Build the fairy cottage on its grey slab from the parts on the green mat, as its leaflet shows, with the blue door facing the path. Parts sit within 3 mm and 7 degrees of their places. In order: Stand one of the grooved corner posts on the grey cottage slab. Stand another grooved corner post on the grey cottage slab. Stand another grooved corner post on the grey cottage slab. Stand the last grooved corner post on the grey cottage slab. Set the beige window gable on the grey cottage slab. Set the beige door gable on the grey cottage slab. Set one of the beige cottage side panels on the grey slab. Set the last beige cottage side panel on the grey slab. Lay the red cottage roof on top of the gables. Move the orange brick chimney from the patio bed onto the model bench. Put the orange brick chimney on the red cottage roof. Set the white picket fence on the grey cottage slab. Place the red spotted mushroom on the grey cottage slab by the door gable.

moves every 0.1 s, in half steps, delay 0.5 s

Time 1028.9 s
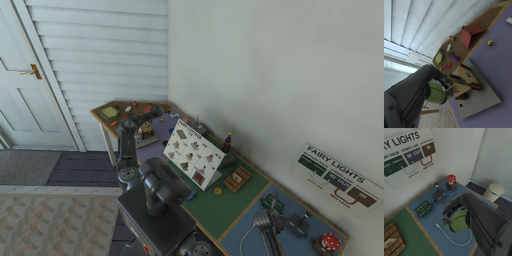C545 R608744362505579561592520467006t515537624i524557626m506557625r490540566l479539560e587717267 L433784544475596488556505417000t515462624i526449625m506447625r490457556l478458551e423718463

hold
hold
Lt505478491i494513494
hold
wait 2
L499498496500498500500
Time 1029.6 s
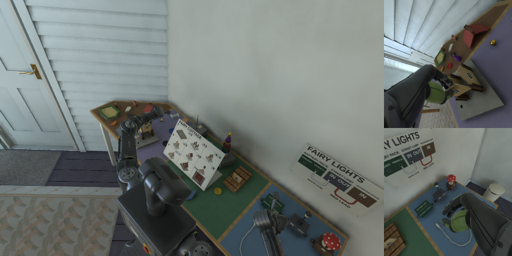C545 R608744362505579561592520467006t515537624i524557626m506557625r490540566l479539560e587717267 L433784544474596490557507418000t515463624i526450625m506447625r490457556l478458551e423719463

L499498496500496502500
L499500496
L496500497
L494502497
hold
